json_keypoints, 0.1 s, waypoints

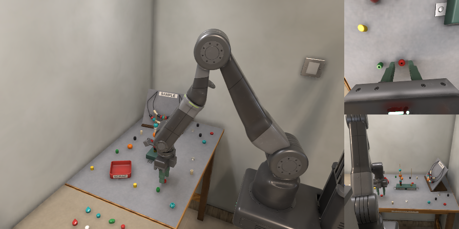R 477 42 27, 0 0 -100, 0 -100 0, 35. Base. Camera 162 775 748, 33 -82 -47, -91 -40 5
{"arm": {"points": [477.2, 41.4, 147.2, 477.1, 69.0, 27.3, 477.4, 14.0, 27.2]}, "base": [0.0, 0.0, 0.000]}

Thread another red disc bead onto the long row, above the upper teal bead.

{"arm": {"points": [477.2, 42.1, 135.6, 478.0, 69.2, 15.5, 478.2, 14.3, 15.7]}, "base": [0.5, 0.3, 0.001]}
